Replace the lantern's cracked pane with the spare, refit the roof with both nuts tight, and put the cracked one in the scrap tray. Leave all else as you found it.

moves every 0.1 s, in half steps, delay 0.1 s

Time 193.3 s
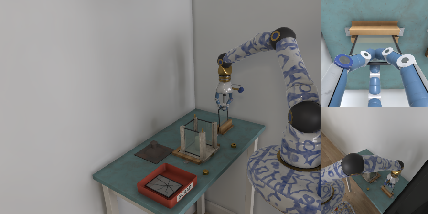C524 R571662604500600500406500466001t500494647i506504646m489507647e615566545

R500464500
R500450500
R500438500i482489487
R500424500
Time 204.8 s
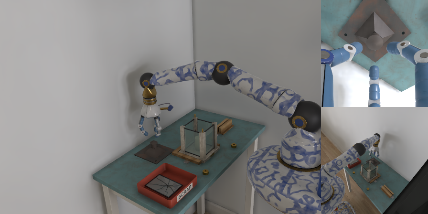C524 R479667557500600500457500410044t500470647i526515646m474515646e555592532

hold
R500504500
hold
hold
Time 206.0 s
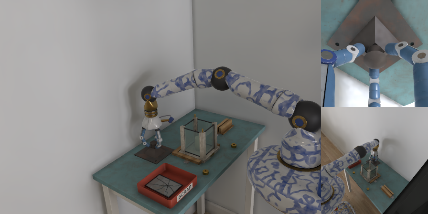C524 R478681556500600500458500409036t500475647i523514646m477513646e554599534

Rt500505500i497498500
Rt500505500i496498500m504498500
Rt500505500i496498500m504498500
Rt500505500i496498500
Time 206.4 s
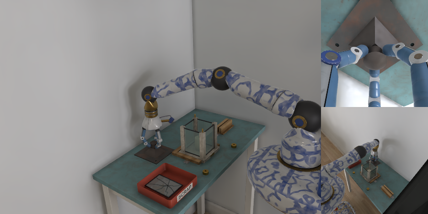C524 R479681557499600500458500409026t500480647i519512646m481511646e554598534

Rt500500499i496497500m499500500
Rt500505498i496497498m505497498
Rt500513494i486491492m515491492
Rt500517492i482489489m520489489
hold
Ri483490490m518489490
Ri482490490
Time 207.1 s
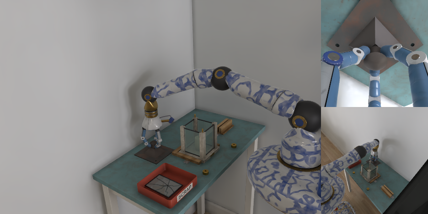C524 R478681557499600500458500409021t500483646i516510646m483510646e554598534

Ri482490489m519488489
R500498500
Rt500516492i481489489
Rm520488488
Rt500517491i480488488m521487487
hold
Rt500518491i479488487m522487487
R500488500m522486486
R500472500t500518490i478487486m523486485
R500448500t500519490
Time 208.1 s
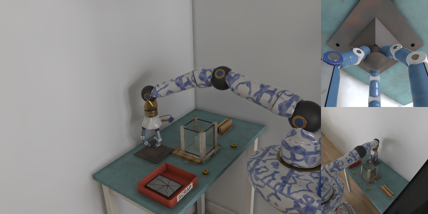C524 R478680557499600500458500409020t500484646i516510646m483510646e554598534

R501422501t500520489i476486484m525485484
R500406500
R500398500
R501394499
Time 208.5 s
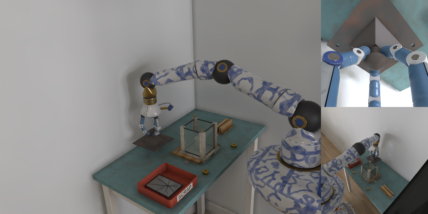C524 R478662557499600500458500409020t500484646i516510646m483510646e556591532

R504394499
R518400498
R544412495e543446511
R571434493e574428521
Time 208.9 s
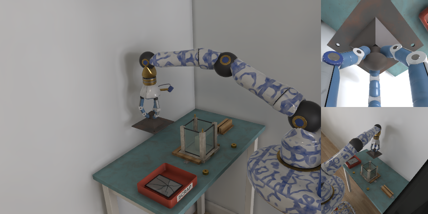C524 R481640556499600500458500409020t500484646i516510646m483510646e557583529

R590464493
R602486490
R607494489
R603498488
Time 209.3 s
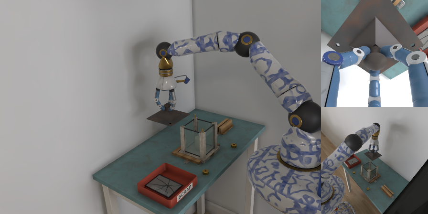C524 R501633554499600501458500409020t500484646i516510646m483510646e577566532

R593500490
R580504491
R559514493497502497500
R537520496
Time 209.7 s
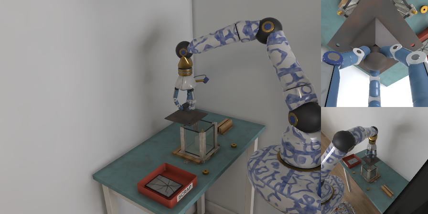C524 R520634552499600501458500409020t500484646i516510646m483510646e595554528

R516518498499500499500
R506512500
hold
hold
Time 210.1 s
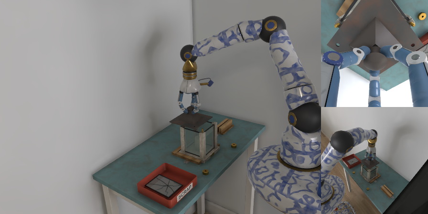C524 R523638552500600500458500409020t500484646i516510646m483510646e598553528

hold
R513500501
R528500502
R535498504500498500500
R535498504
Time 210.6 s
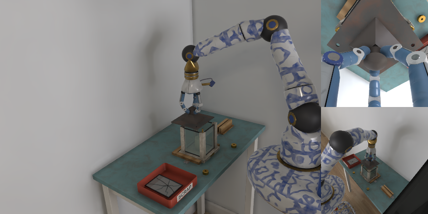C524 R526638552500600500458500409020t500484646i516510646m483510646e600551527

R524502504
R513506501
hold
hold
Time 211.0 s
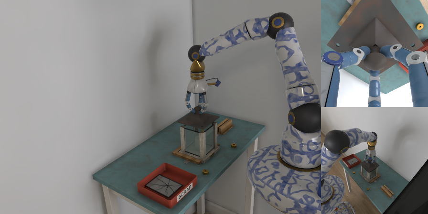C524 R532639552500600500458500409020t500484646i516510646m483510646e604550526

hold
R500500500
R500504500
R501508499500498500500i476487484m525484483
R501508499
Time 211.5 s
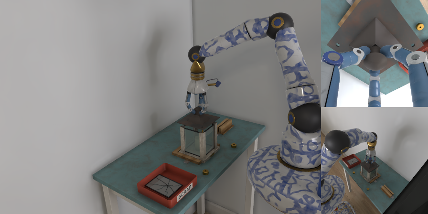C524 R532640552500600500459500409020t500484646i516510646m483510646e603550526

R501506501
R501506501
R500508500
R500508500
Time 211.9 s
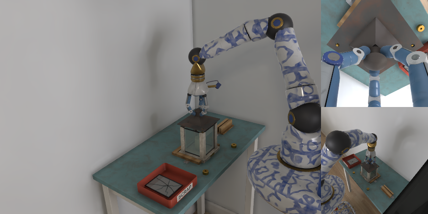C524 R532642552500600500459500409020t500484646i516510645m483510646e603550526

R500506500
R500506500
R501506499
R501508499
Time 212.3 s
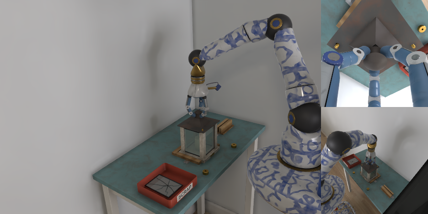C524 R532644552500600500459500409020t500484646i516510645m483510646e603551527

R500506500
R500498500
hold
hold
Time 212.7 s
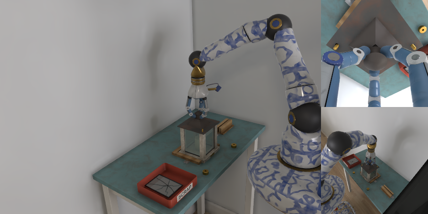C524 R532645552500600500459500409020t500484646i516510645m483510646e603551527

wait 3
Rt499519490i477487486m524485484
R499500499t500509496i488494494m512492494
Rt500499500i499500500m501500500
R500500500i501500500m499500500
Rt500499500i501501500m499501500
Rt500499500i501501500m499501500
Rt500497500i502502500m498501500
Rt500488500i509505500m492505500
Rt500489500
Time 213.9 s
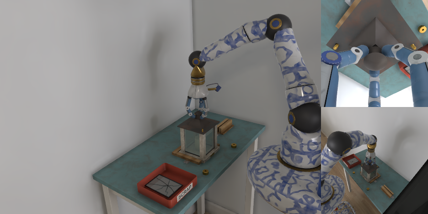C524 R532645552500600500459500409026t500480647i518512646m480511646e603551527

Rt500492500i506502500m495503500
Rt500498500
hold
hold
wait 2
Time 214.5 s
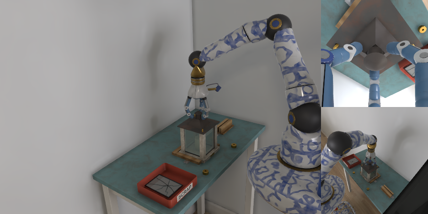C524 R532645552500600500459500409044t500470647i526515646m474515646e603551527

R500488500
R500472500t500501500
R508452500i499500500m501499500
R521434504t500506498i493496498m507496498
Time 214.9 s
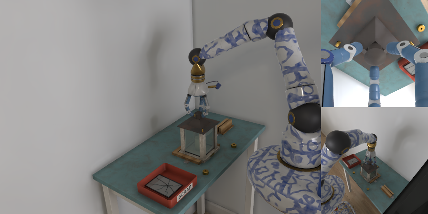C524 R532639552500600500459500409043t500471647i526515646m474515646e604549525

R551444508t500503500i499499500m502499500
R584476511t500504499i496498499m504498499
R602496515t500511497i488493495m513493495
R605500515500502500500t500502500i498499500m503498500
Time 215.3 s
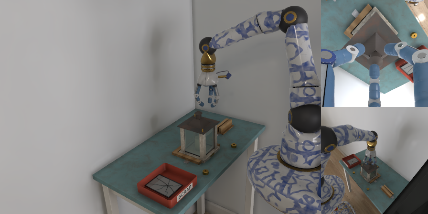C524 R549632555499600500459500409031t500477645i520512645m480512645e614542514

R604510514t500508497i490494496m511494496
R601528514t500493502i506504503m493504503
R581552511i506503503
R557578507
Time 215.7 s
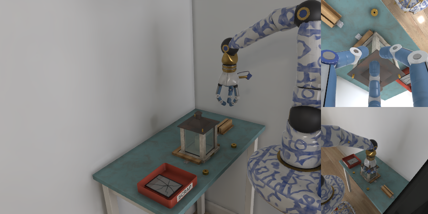C524 R568636557499600500458500409023t500479645i517510644m484509644e619539505

R531596505e521524559
R511602503
R503602500
R499596499501500499500
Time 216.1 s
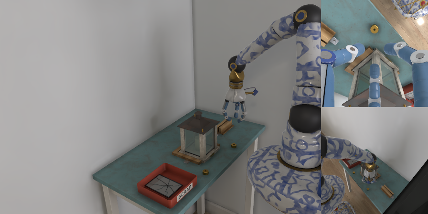C524 R574658558499600499459499409035t500474646i522513647m478513646e623543515

R499582499
R499566499
R499546499
R497530500
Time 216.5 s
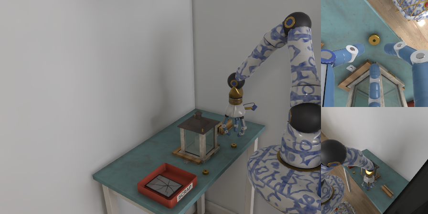C524 R574674558500600499459499409036t500474646i523513647m478513646e620551528

R497516500
hold
hold
R500502500
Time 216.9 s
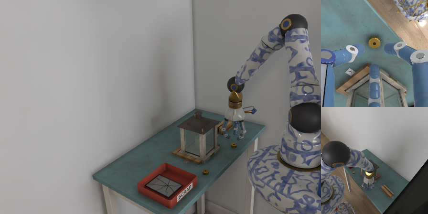C524 R574677558500600500458500409036t500474646i523513647m478513646e618553531

R500516500
R500532500
R501542501
R500546500t500502500i497499500m501499500
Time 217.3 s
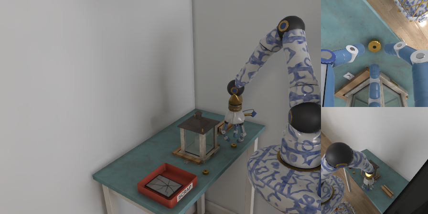C524 R574684558500600500459500409036t500474646i523513647m478513646e616556535

R500534500t500504500i495498500m503498500
R500522500
Rt500504500i495497500m503498500
Rt500504500i496497500m504498500
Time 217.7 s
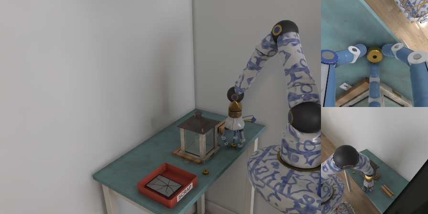C524 R574689558500600500459500409028t500477646i518511647m480511646e614559538

Rt500504501i496497500
R500500500t500504501i495497500m504498501
Rt500504500i495497499m504498500
Ri499500500m499500500
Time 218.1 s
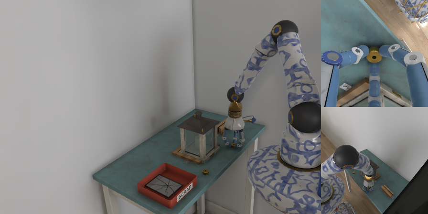C524 R574689558500600500459500409020t500482647i515508647m483510647e614559538

Rt500505497i493496496m506496496
R500500500t500510495i487493492m512493493
Rt500513493i482490489m518490490
Rt500509496i488493494m512494494
R500490500500498500500
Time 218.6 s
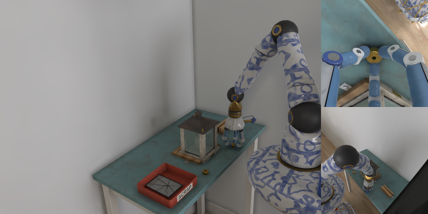C524 R574689558500600500459500409018t500483646i513508646m484509646e613559538

R500472500500490500500
R500448500500480500500
R500422500500472500500
R500404500500466500500i488493493m512493494e549462450
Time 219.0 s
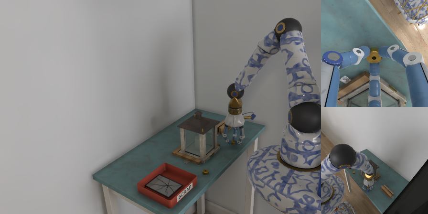C524 R574683558500600500466500406018t500483646i514508646m484509646e617555534

R500394500500460500500t500510495i486492492m514492493
R501390501499458501500t500512495i485491491m516491492
R499392501497458500500t500512494i484491491m516491491
R483400509499456499500
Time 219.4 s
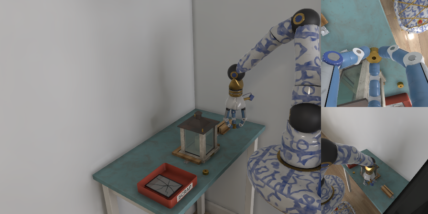C524 R574660558500600501494501400017t500483646i513508646m484509646e626547521

R461408521499452499500
R436432532497450500500
R415462543499452501500
R400484543499456501500
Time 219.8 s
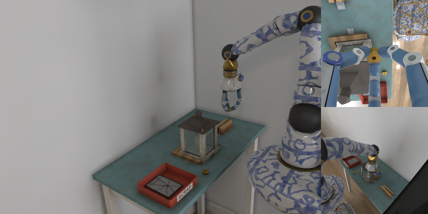C524 R566641561500600500529500404017t500484646i513508646m484509646e627546520

R396494536500458500500
R400498526501460501500
R407500516501466501500
R421502507501472501500
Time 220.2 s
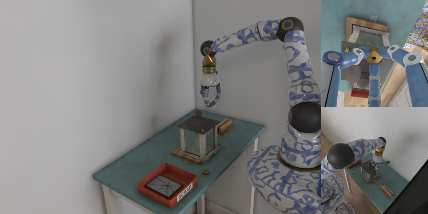C524 R544639570500600499558499418017t500484646i513508646m484509646e615557536

R438508504501478501500
R460512504501486501500
R483516500501494501500t500510496i487492493m514492493
R494514500t500509497i488493494m512493494
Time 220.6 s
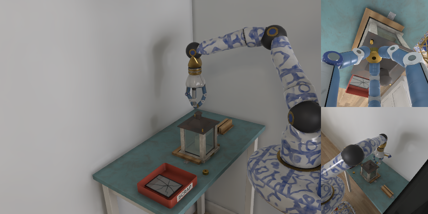C524 R531640571501600499571499429017t500484646i513508646m484509646e604563542

R500506500501498501500t500508496i489494494
hold
hold
hold
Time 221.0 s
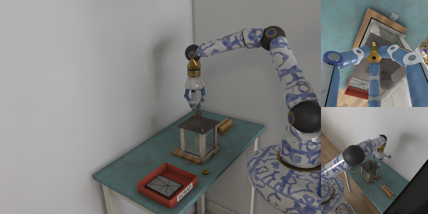C524 R530642571500600500572500430018t500483646i513508646m484509646e604564542

R500502500
R501506501
R501510501
R501510501
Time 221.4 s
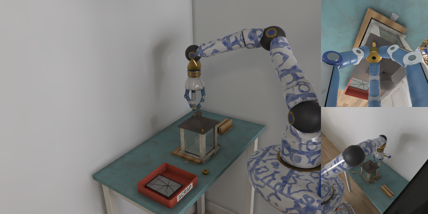C524 R530643571500600500572500430018t500483646i513508646m484509646e604564542

R500510500
R500510500
R500510500
R500510500
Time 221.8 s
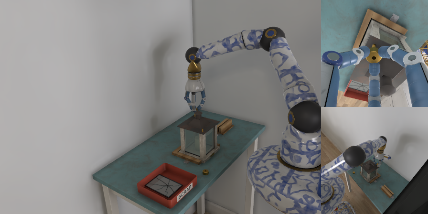C524 R530645571500600500572500430018t500483646i513508646m484509646e604565543

R500512500
R500512500
R500510500e502510507
R500510500
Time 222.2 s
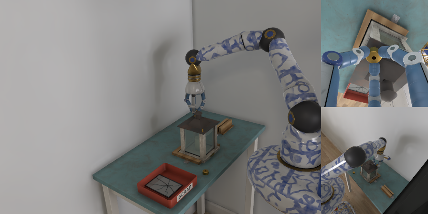C524 R530648571500600500572500430018t500483646i513508646m484509646e604566543

R501510499
R501510499
R500510500
R500510500
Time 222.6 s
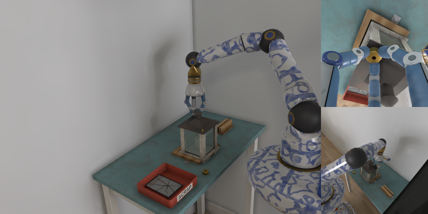C524 R530650571500600500572500430018t500483646i513508646m484509646e604567545

hold
R500498500i489493494
Rt500510496i488493494m513492493
R500500500
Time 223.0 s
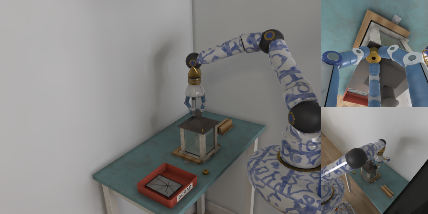C524 R530651571500600500572500430018t500483646i513508646m484509646e604568545

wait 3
R500500500500550500500t499509497i490494495m512494494
R501500499500598500500
R501500499499614499500t499509496i489494494m513493493
R501500499499614499500t499511495i486493493m514491492
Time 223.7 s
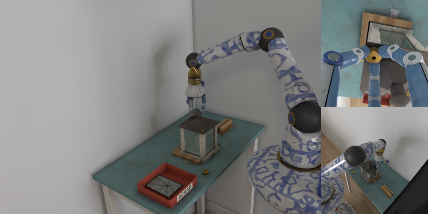C524 R530651571500600500542501409018t500483647i514507646m484509646e602565542

R500500497499614499500t499512494i485492492m516490491
R500502497499614499500t499512494i484492491e483484481
R499502499501614499500
R499500499501614499500
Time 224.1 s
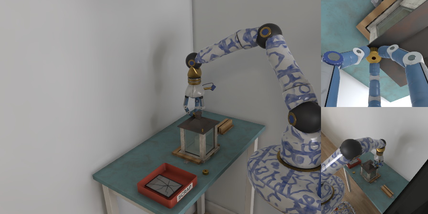C524 R530651571500600500457500410017t500483646i513507646m484509646e598560537

R499500499499616499500
R500502500499616499500
R499502499500614500500
R497502500500614500500e483494483
